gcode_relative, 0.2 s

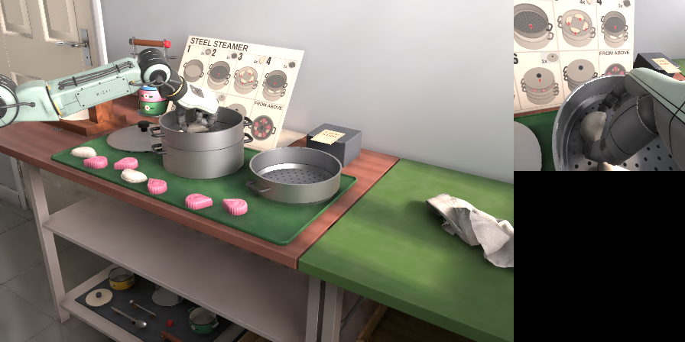R 600 -353 96, 32 32 -89, 70 -71 0, 33, tips 19 22 149, 20 95 150, 8 54 76, -14 52 67. Camera -498 -1016 558, 83 36 -43, 40 -92 1

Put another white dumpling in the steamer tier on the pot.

G91 G1 X0.0 Y0.0 Z0.0 A0.0 B0.0 C0.0 S18.5
M100 (thumb) -0.3 -2.7 0.6
M100 (index) -0.4 2.6 0.7
